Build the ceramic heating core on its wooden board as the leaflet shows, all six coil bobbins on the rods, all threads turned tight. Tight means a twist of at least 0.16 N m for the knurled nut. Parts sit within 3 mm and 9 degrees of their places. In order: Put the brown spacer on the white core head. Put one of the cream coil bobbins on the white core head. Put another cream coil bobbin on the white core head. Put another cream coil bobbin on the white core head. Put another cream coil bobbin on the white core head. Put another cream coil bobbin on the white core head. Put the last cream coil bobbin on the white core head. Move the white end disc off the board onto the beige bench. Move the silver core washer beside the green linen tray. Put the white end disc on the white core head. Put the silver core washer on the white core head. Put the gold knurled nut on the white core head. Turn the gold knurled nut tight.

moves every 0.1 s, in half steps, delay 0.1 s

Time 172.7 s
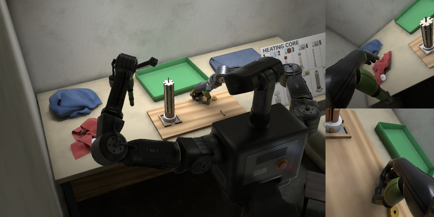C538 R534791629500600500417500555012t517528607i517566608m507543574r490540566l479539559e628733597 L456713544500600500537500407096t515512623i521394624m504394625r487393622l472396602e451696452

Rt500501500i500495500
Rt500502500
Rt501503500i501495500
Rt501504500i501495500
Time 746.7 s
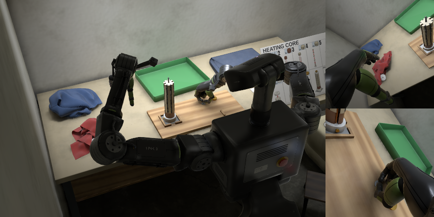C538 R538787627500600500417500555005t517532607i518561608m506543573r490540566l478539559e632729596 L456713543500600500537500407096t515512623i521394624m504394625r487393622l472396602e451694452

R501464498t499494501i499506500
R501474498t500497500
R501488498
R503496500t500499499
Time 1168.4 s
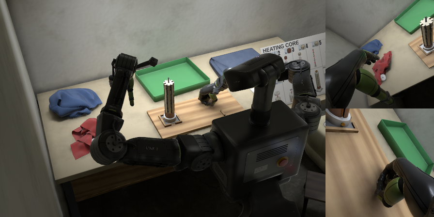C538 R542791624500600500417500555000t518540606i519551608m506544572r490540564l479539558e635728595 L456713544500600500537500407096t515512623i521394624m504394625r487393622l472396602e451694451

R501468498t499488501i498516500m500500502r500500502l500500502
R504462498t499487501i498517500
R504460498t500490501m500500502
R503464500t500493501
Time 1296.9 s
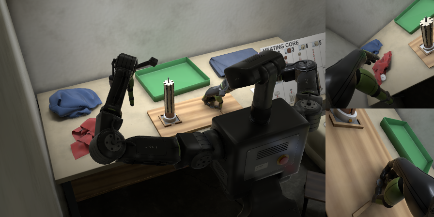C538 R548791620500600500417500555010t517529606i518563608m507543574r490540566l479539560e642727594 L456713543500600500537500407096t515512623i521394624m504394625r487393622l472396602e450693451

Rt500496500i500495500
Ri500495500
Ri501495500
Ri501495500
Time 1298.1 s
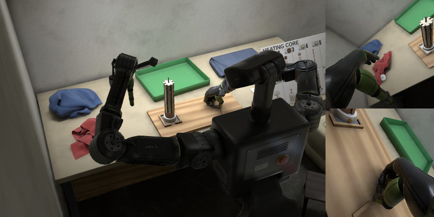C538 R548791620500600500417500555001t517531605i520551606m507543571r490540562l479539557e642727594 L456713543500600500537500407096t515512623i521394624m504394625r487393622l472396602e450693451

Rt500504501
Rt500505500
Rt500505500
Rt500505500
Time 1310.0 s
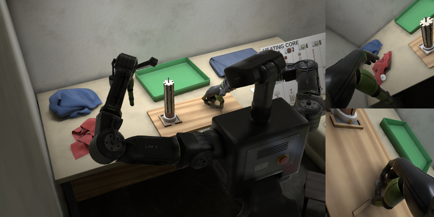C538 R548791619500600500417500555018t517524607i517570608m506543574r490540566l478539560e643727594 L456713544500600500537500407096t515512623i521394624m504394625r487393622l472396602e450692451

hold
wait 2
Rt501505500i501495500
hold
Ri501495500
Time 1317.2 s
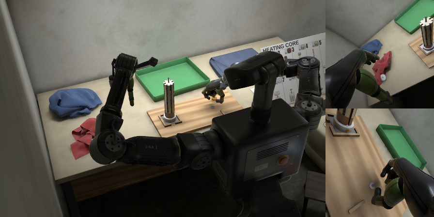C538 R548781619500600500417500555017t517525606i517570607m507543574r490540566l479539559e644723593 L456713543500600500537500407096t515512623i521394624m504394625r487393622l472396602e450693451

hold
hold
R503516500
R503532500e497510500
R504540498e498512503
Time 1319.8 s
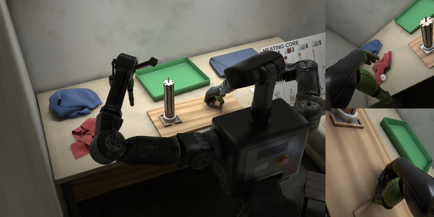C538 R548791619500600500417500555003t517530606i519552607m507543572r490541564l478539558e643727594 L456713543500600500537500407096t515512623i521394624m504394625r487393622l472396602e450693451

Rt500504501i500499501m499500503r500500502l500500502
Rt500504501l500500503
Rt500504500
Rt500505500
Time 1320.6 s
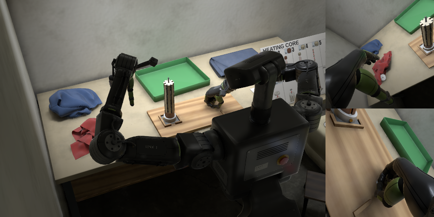C538 R548791619500600500417500555000t517540607i519552608m506543574r490541566l479539560e643727594 L456713543500600500537500407096t515512623i521394624m504394625r487393622l472396602e450693451

Rt501502498i501497498m500500498r500500498l500500498
R501492498t500500499i500499499l500500499
R501480498t500494501i499507500m500500499r500500499
R503468500t500488501i498516500m500500501r500500501l501500501
R503462500t500487500i498517500
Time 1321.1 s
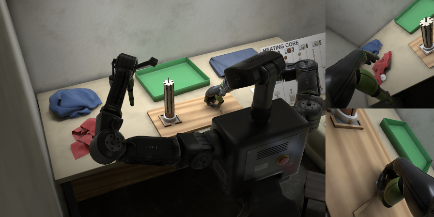C538 R548790619500600500417500555000t517539606i519552608m506543573r490540565l478539559e643726594 L456713544500600500537500407096t515512623i521394624m504394625r487393622l472396602e450693451

R503462500t499489501i498512500
R503466500
R503474500t500497500
R501486498t500499499i500501500
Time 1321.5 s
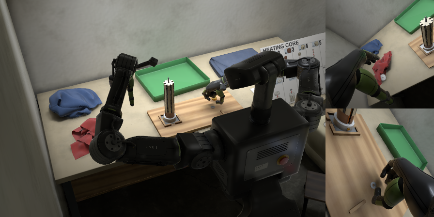C538 R548782619500600500417500555017t517525608i517569608m506543574r490540566l479539559e644723593 L456713543500600500537500407096t515512623i521394624m504394625r487393622l472396602e450693451

hold
hold
hold
R501516498
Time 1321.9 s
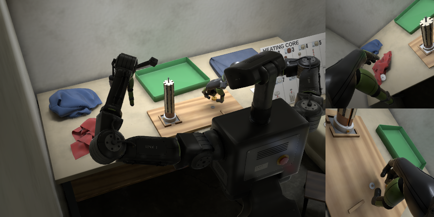C538 R548780619500600500417500555018t517524607i517570608m506543574r490540566l479539559e644723593 L456713543500600500537500407096t515512623i521394624m504394625r487393622l472396602e450693451

R501532498
R503540500
R503536500e497512500
R503528500
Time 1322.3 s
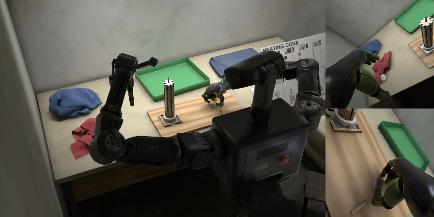C538 R548787619500600500417500555018t517524607i517570608m506543574r490540566l479539559e643726594 L456713543500600500537500407096t515512623i521394624m504394625r487393622l472396602e450693451

R501518498
hold
R501500498
hold
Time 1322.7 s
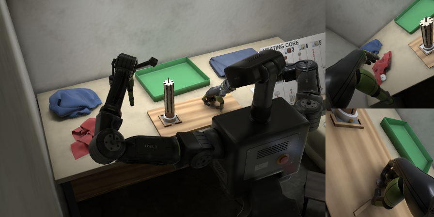C538 R548791619500600500417500555018t517524607i517570608m506543574r490540566l479539559e643727594 L456713543500600500537500407096t515512623i521394624m504394625r487393622l472396602e450692451

hold
Rt501505500i501495500
hold
Ri501495500
Ri500495500
Rt500501500i500495500
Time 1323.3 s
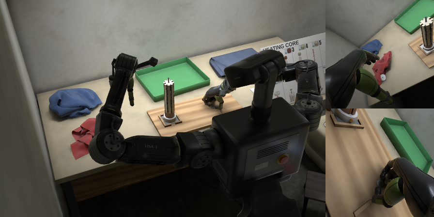C538 R548791619500600500417500555011t518528607i518565608m506543574r490540566l479539559e643727594 L456713543500600500537500407096t515512623i521394624m504394625r487393622l472396602e450692451

Rt499497500i500495500
Rt499496500i500495500
Ri501495500
Ri501495500
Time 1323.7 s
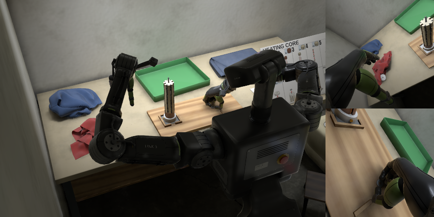C538 R548791619500600500417500555010t517526607i518560608m506543574r490540566l479539559e643727594 L456713543500600500537500407096t515512623i521394624m504394625r487393622l472396602e450692451

Ri501495500
Ri500495500
hold
Rt500504499i500498498m500500499r500500499l500500499
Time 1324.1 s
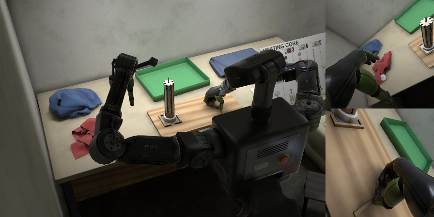C538 R548791619500600500417500555008t517525607i519554608m506543574r490540566l479539559e643727594 L456713543500600500537500407096t515512623i521394624m504394625r487393622l472396602e450692451

Rt501505500i501497499m500501501r500499500l500500501
Rt501505500l500500501
Rt500505500r500500501l500500501
Rt500505500i500499500
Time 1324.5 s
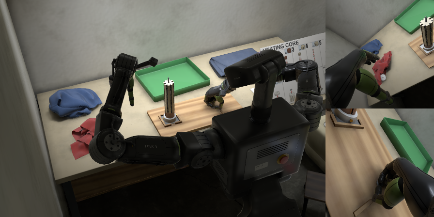C538 R548791619500600500417500555002t518530607i520551608m506544574r490540566l479539560e643727594 L456713543500600500537500407096t515512623i521394624m504394625r487393622l472396602e450692451

Rt500505500
Rt500505500
Rt500505500
Rt500505500
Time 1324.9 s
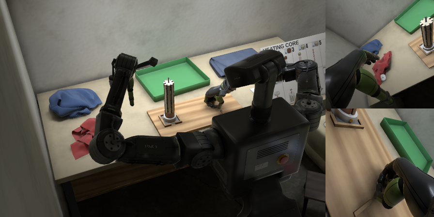C538 R548791619500600500417500555000t517536607i520551608m506544575r490540566l479539560e643727594 L456713543500600500537500407096t515512623i521394624m504394625r487393622l472396602e450692451

Rt500505500
Rt500505499
Rt500502498i500497499m500500499r500500499l500500499
Rt500502498i500497498m500500497r500500497l500500497
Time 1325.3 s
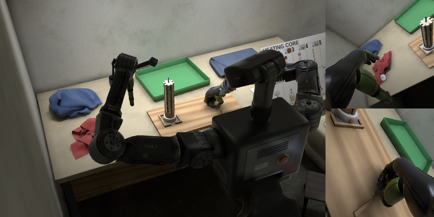C538 R548791619500600500417500555000t517540607i519552608m506544575r490540566l479539560e643727594 L456713543500600500537500407096t515512623i521394624m504394625r487393622l472396602e450692451

R503492500t501500499i500499499m500500498r500500498l501500498
R503480500t500495500i499507500
R501468498t500488501i498516500m500500501r500500502l500500501
R502462497t499487500i498517500m500500502l500500502
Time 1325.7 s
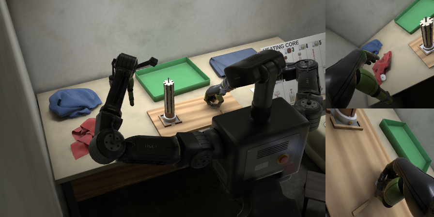C538 R548788619500600500417500555000t517535607i518557608m506544573r490540564l479539558e643726594 L456713544500600500537500407096t515512623i521394624m504394625r487393622l472396602e450692451

R503462500t500489501i499513500
R503466500t500493501i499506500
R503474500t500497499
Rt500499499
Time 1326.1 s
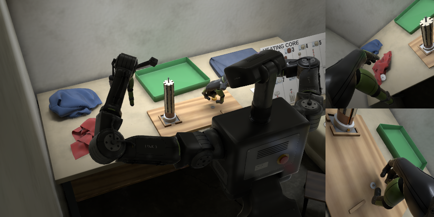C538 R548781619500600500417500555018t517524608i517570608m506544574r490540566l479539560e644723593 L456713543500600500537500407096t515512623i521394624m504394625r487393622l472396602e450692451

hold
hold
R501516498
R501532498
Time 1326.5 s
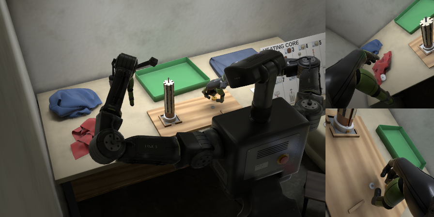C538 R548781619500600500417500555018t517524606i517570608m506544574r490540566l479539560e644723593 L456713543500600500537500407096t515512623i521394624m504394625r487393622l472396602e450692451

R503540500
R503538500e497512500
R501530498
R501518498
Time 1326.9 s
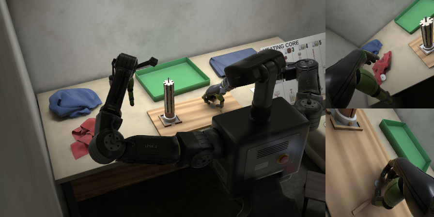C538 R548789619500600500417500555018t517524606i517570608m506544574r490540566l479539560e643726594 L456713544500600500537500407096t515512623i521394624m504394625r487393622l472396602e450692451

hold
R503500500
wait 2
Rt501505500i501495500
R501498498
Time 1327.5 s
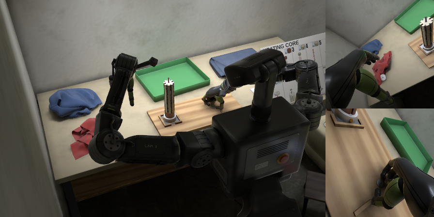C538 R548791619500600500417500555018t517524606i517570608m506544574r490540566l479539560e643727594 L456713543500600500537500407096t515512623i521394624m504394625r487393622l472396602e450692451

Ri501495500
Rt500502500i500495500
Ri500495500
Rt499501500i500495500
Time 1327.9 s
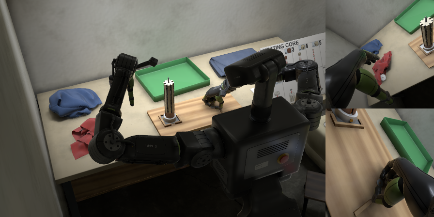C538 R548791619500600500417500555010t518529607i518564608m506544574r490540566l479539560e643727594 L456713543500600500537500407096t515512623i521394624m504394625r487393622l472396602e450692451

Rt500503500i501495500
Rt500504500i501495500
Rt500504500i500495500
Rt500504500i500495500
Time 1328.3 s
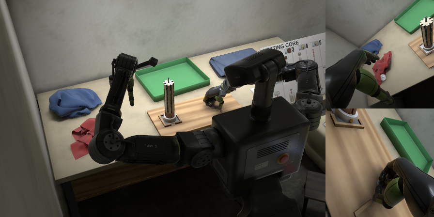C538 R548791619500600500417500555004t517532607i519558608m506544574r490540566l479539560e643727594 L456713543500600500537500407096t515512623i521394624m504394625r487393622l472396602e450692451

Rt500503500i500495500
Rt500503500i501495500
Rt500503500
Rt500501499i500498499l500500499
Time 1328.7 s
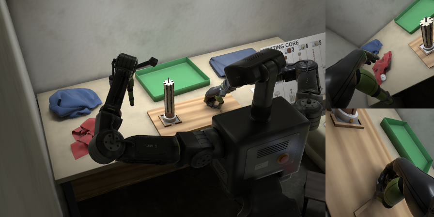C538 R548791619500600500417500555000t517536607i519552608m506544574r490540566l479539560e643727594 L456713543500600500537500407096t515512623i521394624m504394625r487393622l472396602e450692451

Rt501503498i501496498m500500497r500500497l500500497
Rt501504498l501500497
Ri501496498m500500497r500500497
Rt500502499i500499499m500500497r500500497l501501498
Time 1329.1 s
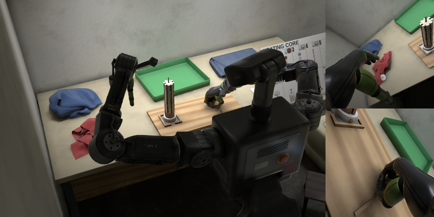C538 R548791619500600500417500555000t518538606i520550607m506544571r490540563l479539557e643727594 L456713543500600500537500407096t515512623i521394624m504394625r487393622l472396602e450692451

Rm500500497r500500497l500500498
R503496500l500500498
R503486500t500498500i499504500m500499500r500501500l501500500
R501472498t499493499i498513501m500499503r500500503l500500502
R501464498t499489500i497517500m500500505r500500504l500500503
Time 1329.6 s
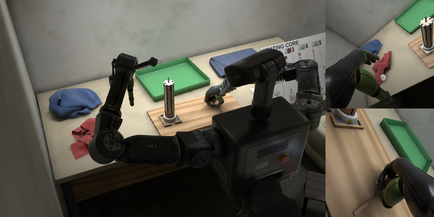C538 R548789619500600500417500555000t518536605i519554607m506543570r490540562l479540556e643726594 L456713544500600500537500407096t515512623i521394624m504394625r487393622l472396602e450692451

R503462500t500488502i498516501m500500505r500500504l500500503
R503464500t500491503m500500502r500500502l500500502
R503468500t500495501m500500501r500500502l500500502
R503480500i500501500
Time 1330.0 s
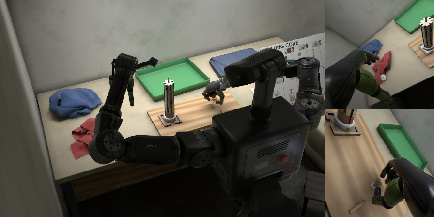C538 R548781619500600500417500555017t517524607i517570608m506543574r490540565l479539559e644723593 L456713543500600500537500407096t515512623i521394624m504394625r487393622l472396602e450692451

hold
hold
hold
R501514498
R501532498
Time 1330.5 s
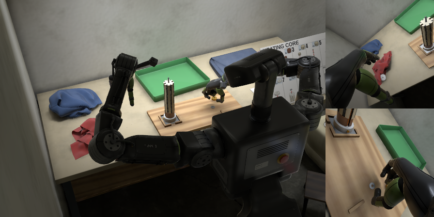C538 R548781619500600500417500555018t517524607i517570608m506543574r490540566l479539560e644723593 L456713543500600500537500407096t515512623i521394624m504394625r487393622l472396602e450692451

R501540498
R503538500
R503528500
R501518498e497502500
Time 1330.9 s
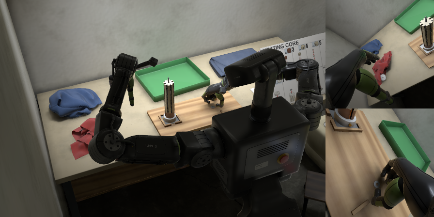C538 R548788619500600500417500555018t517524607i517570608m506543574r490540566l479539560e643726594 L456713544500600500537500407096t515512623i521394624m504394625r487393622l472396602e450692451

hold
hold
hold
hold
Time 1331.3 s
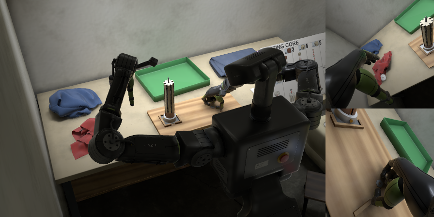C538 R548791619500600500417500555018t517524607i517570608m506543574r490540566l479539560e643727594 L456713543500600500537500407096t515512623i521394624m504394625r487393622l472396602e450692451

R503498500
hold
Rt500505500i500495500
hold
Ri501495500
Ri501495500
Rt501501500i501495500
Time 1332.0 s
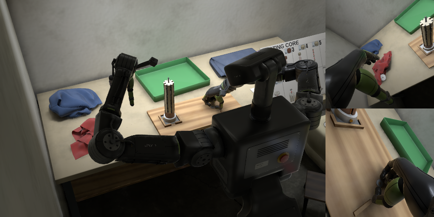C538 R548791619500600500417500555011t517528607i518565608m506543574r490540566l479539560e643727594 L456713543500600500537500407096t515512623i521394624m504394625r487393622l472396602e450692451

Rt500497500i500495500
Ri500495500
Ri500495500
Ri501495500
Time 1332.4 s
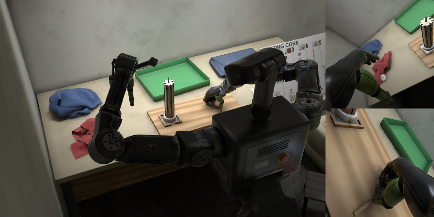C538 R548791619500600500417500555010t517527607i518560608m506543574r490540566l479539560e643727594 L456713543500600500537500407096t515512623i521394624m504394625r487393622l472396602e450692451

Ri501495500
Ri501495500
Rt500502499i500498499r500500499
Rt500506499i500497498m500500497r500500497l500500498
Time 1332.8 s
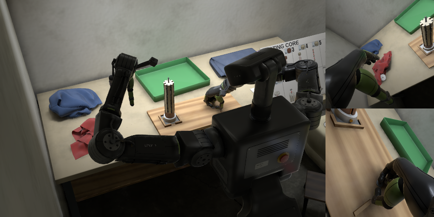C538 R548791619500600500417500555008t517526607i519554608m506543574r490540566l479539560e643727594 L456713543500600500537500407096t515512623i521394624m504394625r487393622l472396602e450692451

Rt500505500i500498500m500500501r499500500l500499500
Rt500505500m500500501r500500501
Rt500505500l500500501
Rt500505500
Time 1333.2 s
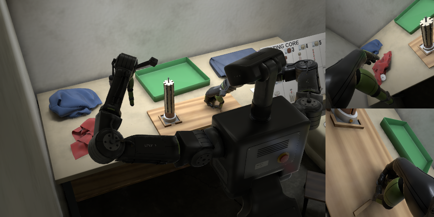C538 R548791619500600500417500555000t517532606i519551608m506543574r490540566l478539559e643727594 L456713543500600500537500407096t515512623i521394624m504394625r487393622l472396602e450692451

Rt500505500
Rt500505500
Rt500504500
Rt500505500
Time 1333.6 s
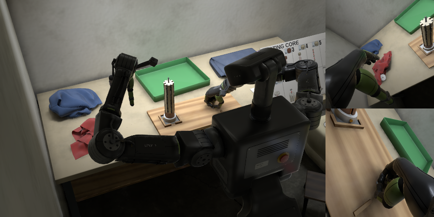C538 R548791619500600500417500555000t517538606i519551608m506543574r490540566l478539560e643727594 L456713543500600500537500407096t515512623i521394624m504394625r487393622l472396602e450692451

Rt500505500i500500499
Rt500501499i500498498
R501492498t501498499i500500499
R501478498t500492500i499507500
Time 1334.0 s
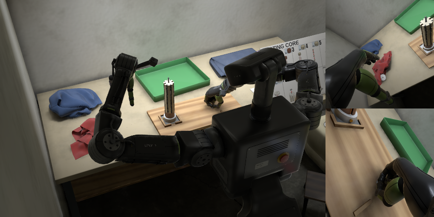C538 R548791619500600500417500555000t517541607i519552608m506543574r490540566l478539560e643727594 L456713543500600500537500407096t515512623i521394624m504394625r487393622l472396602e450692451

R501468498t500487501i498515500
R504462498t500487500i498517500
R504462498t500490500
R503464500
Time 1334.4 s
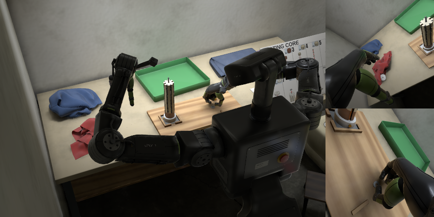C538 R548784619500600500417500555013t517527607i517567608m506543575r490540566l478539560e643724593 L456713543500600500537500407096t515512623i521394624m504394625r487393622l472396602e450692451

R503474500
hold
R501496498
hold
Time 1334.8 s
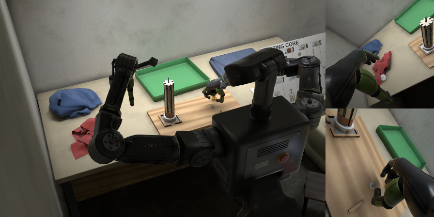C538 R548780619500600500417500555018t517524607i517570608m506543575r490540566l478539560e644722593 L456713543500600500537500407096t515512623i521394624m504394625r487393622l472396602e450692451

hold
R503516500
R503532500
R503542500
R503538500
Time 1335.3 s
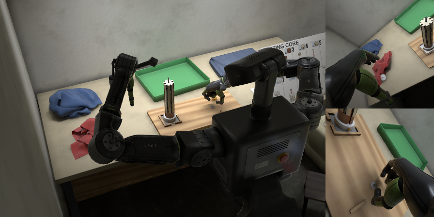C538 R548785619500600500417500555018t517524607i517570608m506543575r490540566l478539560e643725593 L456713543500600500537500407096t515512623i521394624m504394625r487393622l472396602e450692451

R503530500
R501518498
R501508498
hold
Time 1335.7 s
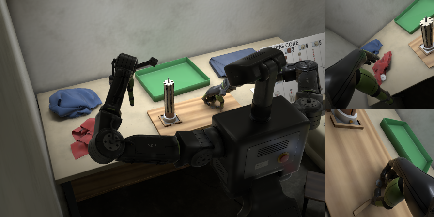C538 R548791619500600500417500555018t517524607i517570608m506543575r490540566l478539560e643728593 L456713544500600500537500407096t515512623i521394624m504394625r487393622l472396602e450692451

hold
Rt500505500i500495500
hold
Ri501495500
Ri501495500
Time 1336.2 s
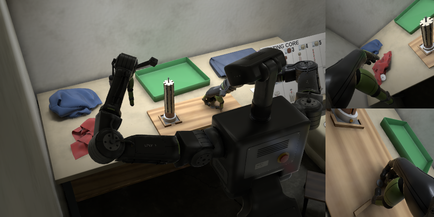C538 R548791619500600500417500555013t517527607i517566608m506543575r490540566l478539560e643728593 L456713543500600500537500407096t515512623i521394624m504394625r487393622l472396602e450692451

Ri501495500
Rt500502500i500495500
R503498500t500503500i500495500
Rt500504500i500495500
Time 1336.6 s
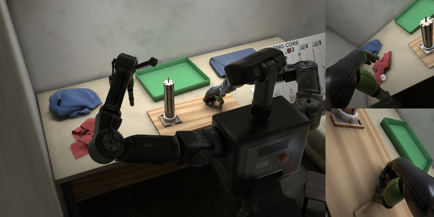C538 R548791619500600500417500555007t517530607i518560608m506543574r490540566l478539560e643728593 L456713543500600500537500407096t515512623i521394624m504394625r487393622l472396602e450692451

Rt501504500i501495500
Rt501504500i501495500
Rt500503499i501495499
Rt500503499i501496499
